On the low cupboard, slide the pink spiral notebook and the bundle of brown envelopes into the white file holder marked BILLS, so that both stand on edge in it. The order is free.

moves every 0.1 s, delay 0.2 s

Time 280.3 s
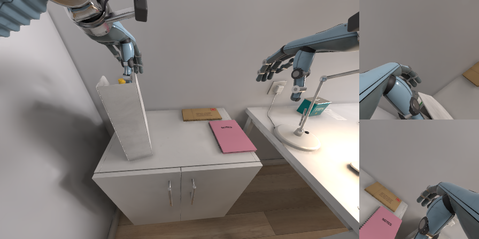C538 R570532335500600500492500600108t516523626i525655627m507655627r489656622l472656603e623521250 L466530346500600500508500400108t516477626i525345627m506345627r489344622l472344603e404514282

hold
R501507503500499501500
R502518508499499503500
R502527513498499504500
R501532515499498504500
R501536517499498504500
R501540520499498504500 L500499499
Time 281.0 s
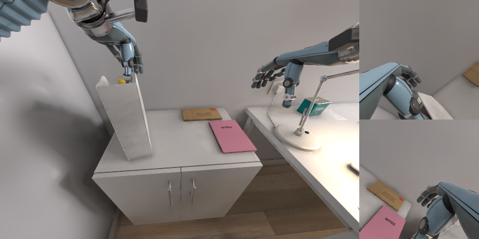C538 R571543340495600498489501599108t516523626i525655627m507655627r489656622l472656603e624528252 L466530346500600500508500400108t516477626i525345627m506345627r489344622l472344603e404514282

R499542522499498503500
R497543523499499503500
R496542525499500503500e498519517
R494541527499500502500e494533526
R490539528498501501500
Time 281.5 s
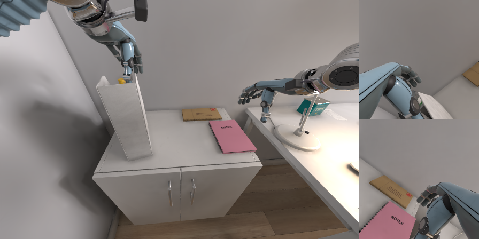C538 R570566352490599494486505599108t516523626i525655627m507655627r489656622l472656603e624535257 L466529346500600500508500400108t516477626i525345627m506345627r489344622l472344603e404514282

R486536529496501500500
R484533529495501499500
R484529527495501498500
R485525523495502497500
R485521519496502496500
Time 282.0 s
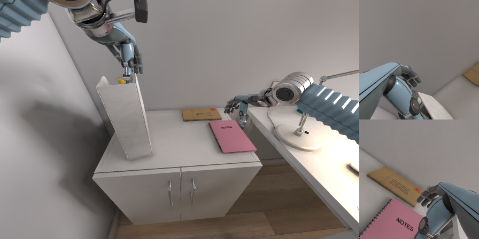C538 R563586367490598485488514598108t516523626i525655627m507655627r489656622l472656603e615552275 L466530346500600500508500400108t516477626i525345627m506345627r489344622l472344603e404514282

R489514513497501497500
R496506506
hold
R500499499
hold
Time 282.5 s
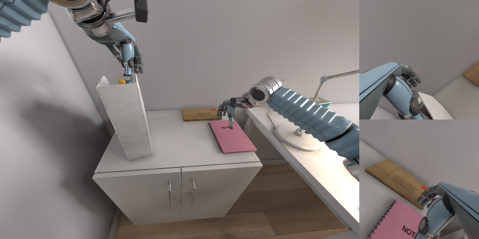C538 R559593372493598480490520598108t516523626i525655627m507655627r489656622l472656603e608557283 L466530346500600500508500400108t516477626i525345627m506345627r489344622l472344603e404514282

R500501499
R500504499
R500508497
R500513496
R500513496
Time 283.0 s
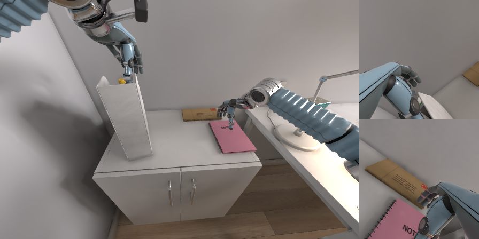C538 R559595372493598480490519598108t516523626i525655627m507655627r489656622l472656603e608557282 L466530346500600500508500400108t516477626i525345627m506345627r489344622l472344603e404514282

R500510497
R500506498
hold
R499502495499498500500
R497502488499495500500
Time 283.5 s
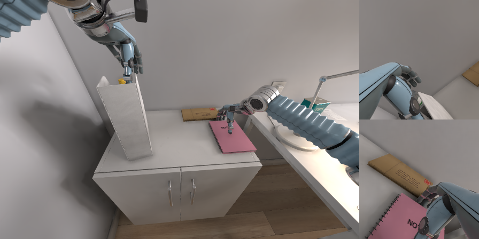C538 R559599371493598481490518598108t516523626i525655627m506655627r489656622l472656603e609559281 L466530347500600500508500400108t516477626i525345627m506345627r489344622l472344603e404514282

R494502479499491500500
R492502471499488500500
R491502466499486500500
R490502465498485500500m500498501
R490502465498484500500i500498501
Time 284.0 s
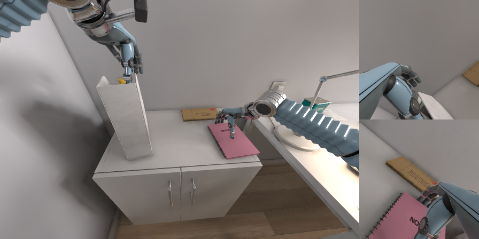C538 R556599359497598481473517595108t516523626i525656627m506657627r489656622l472656603e615557273 L466530346500600500508500400108t516477626i525345627m506345627r489344622l472344603e404514282

R490502466498484500500m500497502
R492502470498487500500m501497502
R494502476498490500500
R496503484497494500500
R498503492497497500500
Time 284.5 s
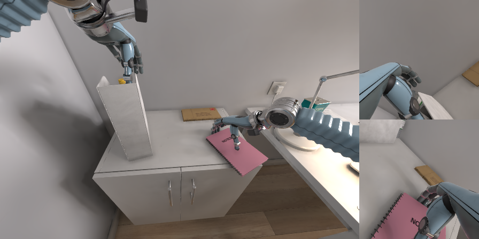C538 R552599343502598482451517585108t516523626i525655628m506656627r489656622l472656603e620553265 L466530347500600500508500400108t516477626i525345627m506345627r489344622l472344603e404514282

hold
Rm501497501
Rt500501500m500496501r500499500l500499501
R499495500t500508502m500487500r500488500l501493503 L500492501
R498483503t500510502i500500499l500491503 L500480502500500501500
R498480503503498499500t500511500i500501500m500503500r500488500l500488501 L501469502
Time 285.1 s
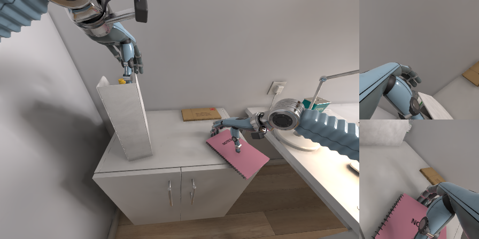C538 R551599342502598481449518584108t516524626i525655628m507655627r489655622l472655604e620552265 L466530347500600500508500400108t516477626i525345627m506345627r489344622l472344603e405514282

R500488498510495497500t500511500i500501500r500488500l500489499 L502463502500501501500
R501495495514493495500t500511500r500488500l500489499 L503459502502501501500
R502498496515491493500t500507500r500488500l500489500e507489485 L503455502504501501500
R502499497515491492500r500488500l500488500 L503452503505501500500
R502499498515491492500t500502498r500488500l500488500 L504451502505501500500
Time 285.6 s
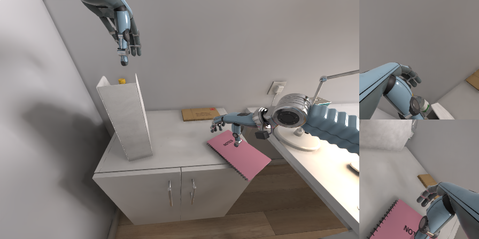C538 R551593342509599496443509581098t516540628i525655628m507655628r489634622l473636606e623547260 L467511348498600501507501400108t516477626i525345627m506345627r489344622l472344603e412504284

R503499499514490492500t500504499r500489500l500490500 L505450501507502500500
R504500499514490492500t500508500r500495500l500495500 L505450500508502499500e514478494
R503500498514491491500t500512500r500496500l500497500 L504450499508502499500e514477492
R503501497513490491500t500511500 L504450498508503500500
R504500498513490491500t500512500 L503451497507503500500
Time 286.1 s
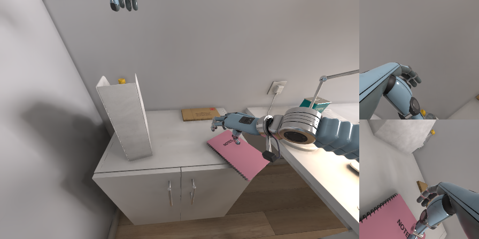C538 R553592343522594526429497570092t516546628i525655628m507655628r489619622l473621606e625544253 L469483350500599512504512401108t516477626i525345627m506345627r489344622l472344603e421492282

R504500498513490491500t500501500i500497500m500498500r500532500l500512504 L502451496507503500500
R503500497513490491500t500506500i500491502m500495501r500531500l500531500 L502451495508503500500
R504500496513490491500t500503500i500489500m500489500r500496499l500506502 L503451495509502500500
R504500496513489491500t500503499i500489499m500489499r500491498l500494496 L503454496509502500500
R504499495513489491500t500502499i500491498m500489499r500490499l500492497 L503459495509502500500
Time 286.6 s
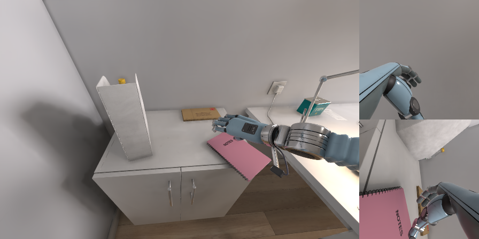C538 R555592343530579554416495554076t516558628i525650629m507652628r489644623l472642609e627542247 L471456348501597524498524403108t516477626i525345627m506345627r489344622l472344603e433480277

R504499495512489491500t500502499i500489499m500488500r500491499l500494497 L502464496509501499500
R505499494512489491500i500488500m500488500r500488500l500490499 L501468496508501499500
R505498493513489491500i500487500m500488500r500489500 L501479497505501500500
R505498492513489491500i500487500m500488500l500495500 L501491499
R505498492512489491500i500488500m500488500l500498500 L500498500502500500500
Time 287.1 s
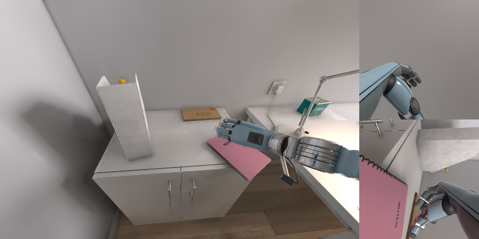C538 R558590341527557577406499533052t516562627i525631627m506632627r489620622l473623606e628541239 L472435347502593537495538407108t516477626i525345627m506345627r489344622l472344603e441472272

R505498492512489491500t500502500i500498500m500499500r500503500l500503500
R505498490512489491500t500510499i500495500m500499500r500502500l500501500
R506498489512489491500t500499500m500495500r500499500l500499500
R507497489512489491500t500503500i500495500m500496500
R507497489511489491500t500494500i500499500m500495500 L499500500
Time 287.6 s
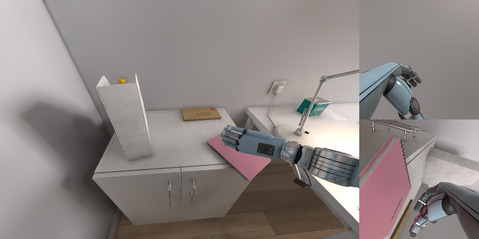C538 R560588337515533593401510513037t516568627i525619627m506623627r489620622l472622606e628540232 L473434347502592539495539408108t516477626i525345627m506345627r489344622l472344603e441472272

R507498488511489491500t500496500
R507497486512488491500
R508497486512488491500
R508497485511489491500
R508498485511489490500
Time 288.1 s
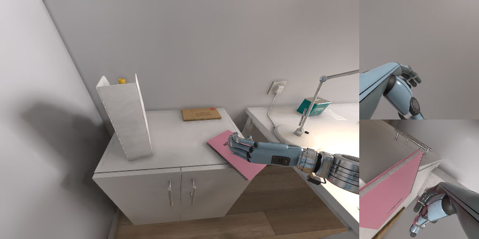C538 R563585330497510599404526494037t516563627i525616627m506617627r489617622l472620606e628539225 L472434347502592539495539408108t516477626i525345627m506345627r489344622l472344603e440473272

R509498484511489490500
R510498484511489490500
R510498483511489490500
R510499483511489490500
R511500482511489489500
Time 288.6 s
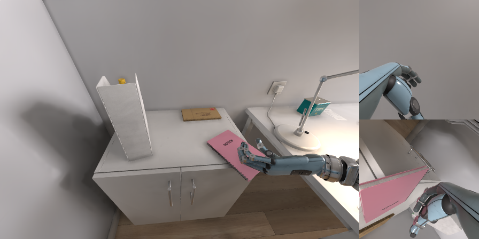C538 R567584321474491596413547481037t516563627i525616627m506616627r489617622l472620606e628538217 L472434347502592539495539408108t516477626i525345627m506345627r489344622l472344603e440473272

R511500482511489489500
R511501483511489489500
R511503483511490488500
R511504483511490488500
R511505484510491488500e497506488
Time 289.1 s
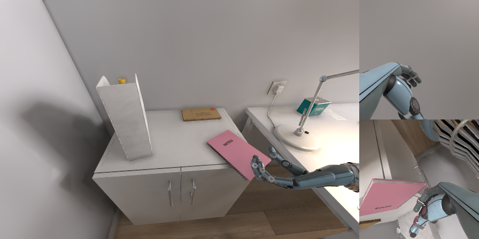C538 R573584310451480585431568476037t516563627i525616627m506616627r489617622l472620606e627538210 L472434347502592539495539408108t516477626i525345627m506345627r489344622l472344603e440473272

R511507486510491487500e497507488
R509509488510491486500
R508511490510492486500
R506512492510492487500
R504514495509492486500
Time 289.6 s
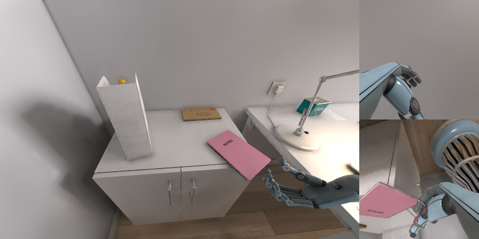C538 R578588301432480570455587481037t516563627i525616627m506616627r489617622l472620606e625541204 L472434347502592539495539408108t516477626i525345627m506345627r489344622l472344603e440473272

R501516499509492485500
R497516502508492485500
R494516506508492486500
R491515509507493487500
R490513510505494489500
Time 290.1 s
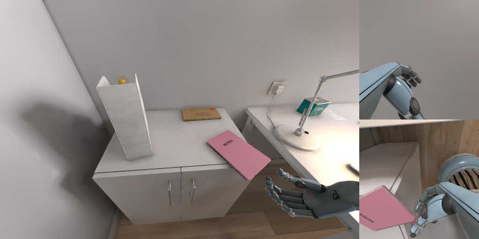C538 R578597299417490555482598492037t516563627i525616627m506616627r489617622l472620606e626540206 L472434347502592539495539408108t516477626i525345627m506345627r489344622l472344603e440473272

R488511510504494490500
R491507507503496493500
R496503503
R499500500500500499500
hold
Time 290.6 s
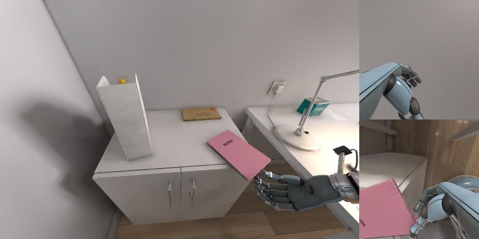C538 R572604303411500545500600500037t516563627i525616627m506616627r489617622l472620606e627537213 L472434347502592539495539408108t516477626i525345627m506345627r489344622l472344603e440473272

Rt500501500i500499500m500499500r500499500l500499500
R498500501t500505499i500495500m500495500r500495500l500495500
R494501502
R488501505t500505500i500495500m500495500r500495500l500495500
R484501507t500504501i500495500m500495500r500495500l500495500
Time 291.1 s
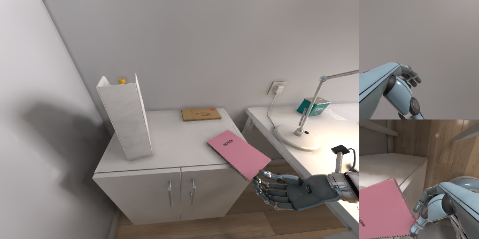C538 R572604304411500546500600500032t516565627i525614627m506614627r489614622l472617606e627537215 L472434347502592539495539408108t516477626i525345627m506345627r489344622l472344603e440473272

R485501507t500504500i500495500m500495500r500495500l500495500e501491517
R488501505t500505499i500495500m500495500r500495500l500495500
R493500502500499500500i500495500m500495500r500495500l500495500
R497499500t500501501i500495500m500495500r500495500l500495500
Rt500497501i500495500m500495500r500495500l500495500
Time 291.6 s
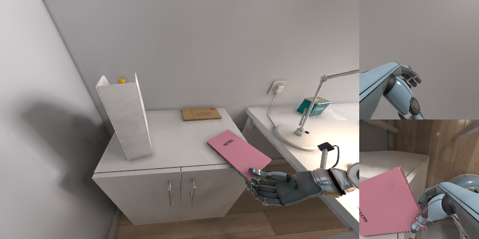C538 R565604307411500545500600500018t517572626i525606627m506606627r489607623l472609606e628533222 L472434347502592539495539408108t516477626i525345627m506345627r489344622l472344603e441472271

Rt500501500i500498500m500499500r500495500l500496500
Rt500508497i499495499m500498499
Rt501516495i499491497m500496498r500497499
Rt501516495i499490497m500495498r500496499
Rt501515495i498486496m500491498l500496500
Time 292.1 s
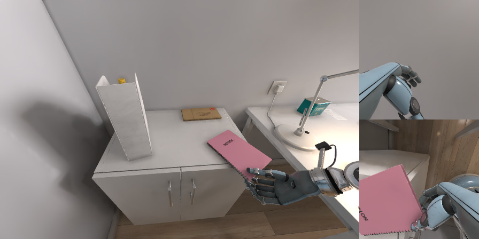C538 R564604307411500545500600500009t517576626i524601627m506602627r489601623l472603606e628533222 L472434347502592539495539408108t516477626i525345627m506345627r489344622l472344603e441472272

Rt502517491m500490498l500495500
Ri498485496l500495500
hold
Rr500496499
Ri498487496
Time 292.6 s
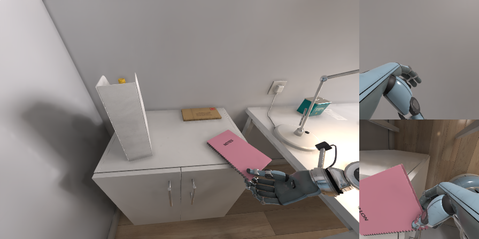C538 R564604307411500545500600500007t516577626i524600627m507601627r489601623l472598606e628533222 L472434347502592539495539408108t516477626i525345627m506345627r489344622l472344603e441472272

R497492498501499502500
R493480495502498504500
R489471494504496507500
R485465495505493510500
R481464502505491513500t500517492i498485496r500497500
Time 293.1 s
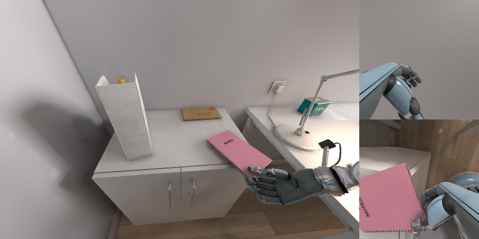C538 R561596305409494542494600503007t518577625i524601627m507600627r489598622l472597606e628536217 L472434347502592539495539408108t516477626i525345627m506345627r489344622l472344603e441472272

R479467510505490515500e502514514
R476471520502490514500
R472475530498490513500r500498500
R475479531496494509500
R483483525495499504500
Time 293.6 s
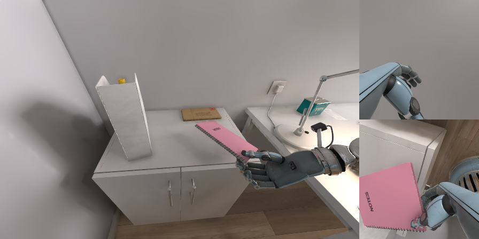C538 R549579312408470525469595501007t519577625i524602627m507599627r489595622l472597606e628539231 L472434347502592539495540408108t516477626i525345627m506345627r489344622l472344603e441472272

R487486518494501501500t498517492r500497499 L500499498
R487487516493501500500
R487485517493502499500
R488481515493503498500e494489518
R488479513493504498500e500511512
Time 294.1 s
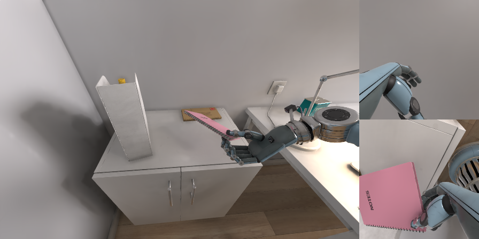C538 R540571323409471529466593487007t519577626i524602627m507599627r489594622l472597606e624524248 L473434347502592539495539408108t516477626i525345627m506345627r489344622l472344603e441472271

R487478513493504498500e501520514
R483472515491506497500e498517520
R478463517488508496500
R476458517487509496500 L499499499
R475456516486509497500
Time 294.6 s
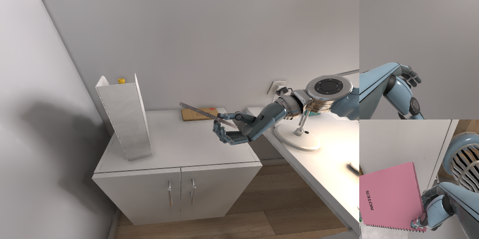C538 R532558332411484543470591472007t519577626i524602627m507599627r489594622l472597606e623532259 L472434347502592539495539408108t516477626i525345627m506345627r489344622l472344603e440472272

R474455515486510498500t497517492
R472454515486510498500
R471455515486511499500
R469456516486511501500
R468457516487511502500
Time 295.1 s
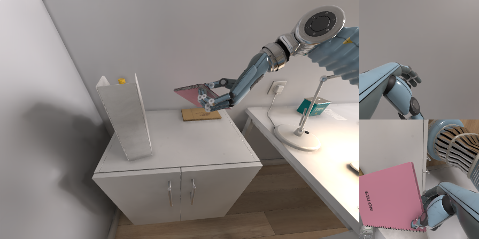C538 R518535342421505561469582452007t519577626i524602627m507599627r489594622l472597606e610530283 L473434347502592539495540408108t516477626i525345627m506345627r489344622l472344603e441472272

R468459515487512503500
R467462515487512504500
R466464516488512505500
R465466516488512506500
R465468515488512507500
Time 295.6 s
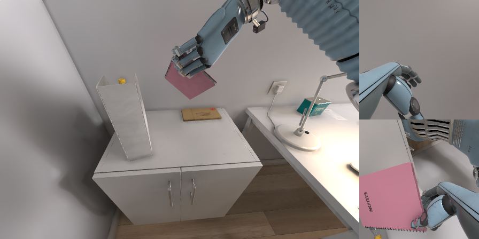C538 R501515352435521573453565440007t518577626i524602627m507599627r489594622l472597606e589519299 L473434347502592539495540408108t516477626i525345627m506345627r489344622l472344603e441472272

R464471515489512507500t496517492
R464473515490513508500
R464475514490513508500
R464477514489512509500
R464478514490512509500
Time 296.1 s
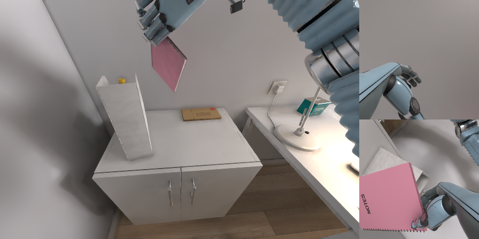C538 R482501360450533580432543440007t517576626i524601627m507599627r489596622l472597606e569509305 L473434347502592539495539408108t516477626i525345627m506345627r489344622l472344603e441472272

R464480513490513509500
R464481511490513510500
R464483511491512510500
R466485510491511509500
R469487509492511508500
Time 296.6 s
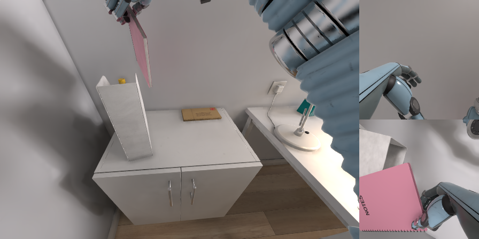C538 R462491368463543582415519451007t516576626i524600627m507599627r489596622l472597606e550502305 L473434347502592539495539408108t516477626i525345627m506345627r489344622l472344603e441472272

R473489507493510507500
R477491506494508507500
R486494504496505505500
R495497502t499517492i499487497r500496498
R501498500501501501500
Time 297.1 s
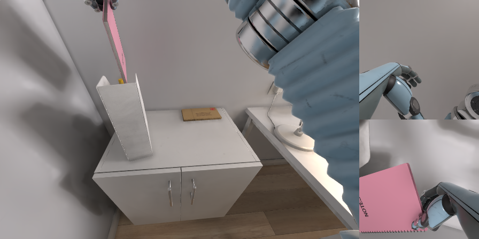C538 R448487371471552581407503464007t516576626i524600627m507599627r489597622l472597606e536499303 L473434347502592539495539408108t516477626i525345627m506345627r489344622l472344603e441472272

R501498499
hold
hold
R502505497498500500500
R503516493497499499500
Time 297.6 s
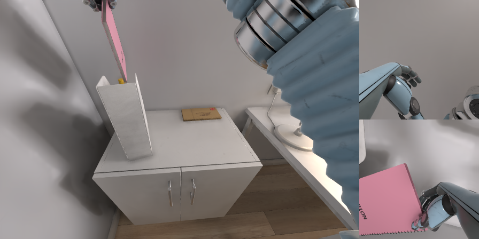C538 R448487371471551581406502465007t516575626i525599627m507599627r489597622l472597606e536499303 L473434347502592539495539408108t516477626i525345627m506345627r489344622l472344603e441472272

R505529489495499498500
R506540486493499497500
R507545484493498497500
R506546483492498497500
R505547487490499497500
